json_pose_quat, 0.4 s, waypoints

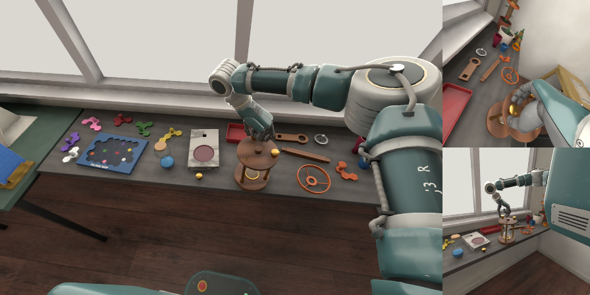R 550 -28 197, 2 1 -100, -20 -98 -1, 30, tips 15 24 125, 23 69 125, 6 70 125, -10 40 65, -21 39 59. Base. Camera 127 12 671, 59 11 -80, 18 -98 0
{"arm": {"position": [0.550, -0.028, 0.197], "rotation": [0.006, -0.995, 0.098, -0.010], "gripper": 0.030, "thumb": [0.015, 0.024, 0.125], "index": [0.023, 0.069, 0.125], "middle": [0.006, 0.070, 0.125], "ring": [-0.010, 0.040, 0.065], "little": [-0.021, 0.039, 0.059]}, "base": [0.000, 0.000, 0.000]}

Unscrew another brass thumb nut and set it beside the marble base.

{"arm": {"position": [0.550, -0.026, 0.198], "rotation": [0.007, -0.997, 0.081, -0.009], "gripper": 0.025, "thumb": [0.015, 0.024, 0.124], "index": [0.023, 0.064, 0.125], "middle": [0.006, 0.066, 0.125], "ring": [-0.010, 0.040, 0.066], "little": [-0.021, 0.039, 0.060]}}
